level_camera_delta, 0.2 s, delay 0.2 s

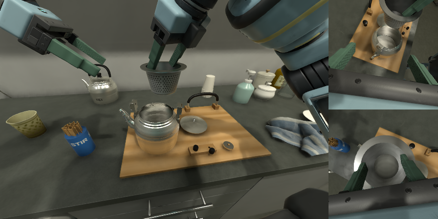R -2 62 307, -39 84 39, 70 -1 72, 70. L -162 56 280, 67 70 23, 32 0 -95, 110. Base. Head -15 34. Camera 347, 0 56 83, 100 0 0

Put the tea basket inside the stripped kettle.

R472561491501499501503 L500500500 B500500500 E500499
